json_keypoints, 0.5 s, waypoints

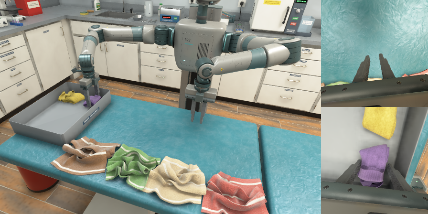R 494 -538 28, 0 0 -100, -100 1 0, 83. L 602 106 132, -1 0 -100, 1 100 0, 30. Base. Camera 1402 169 724, -79 -24 -56, -31 95 3
{"right": {"points": [494.2, -538.4, 147.7, 545.9, -538.6, 27.7, 442.4, -537.9, 27.7]}, "left": {"points": [603.0, 105.4, 251.8, 602.6, 130.5, 131.8, 602.0, 80.5, 131.8]}, "base": [0.0, 0.0, 0.000]}

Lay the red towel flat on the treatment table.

{"right": {"points": [495.6, -529.6, 232.1, 547.4, -534.0, 112.2, 444.3, -524.5, 112.0]}, "left": {"points": [602.7, 105.5, 252.0, 602.4, 130.5, 132.0, 601.7, 80.5, 132.0]}, "base": [-0.1, -0.2, 0.000]}
